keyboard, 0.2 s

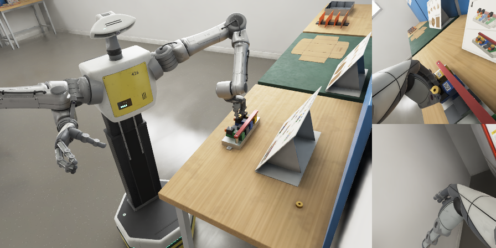R -352 508 619, 84 31 -44, -41 -17 -90, 104, tips 9 -10 133, 25 112 135, 7 113 135, -11 113 131. L 196 841 1235, -1 100 0, -64 0 -77, 19, tips 16 -33 134, 26 -68 135, 7 -69 135, -11 -46 61. Base. Camera 935, -6 57 82, 99 11 0

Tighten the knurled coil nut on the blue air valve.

L> e2 thumb 0 3 0 index 0 -3 0 middle 0 -3 1
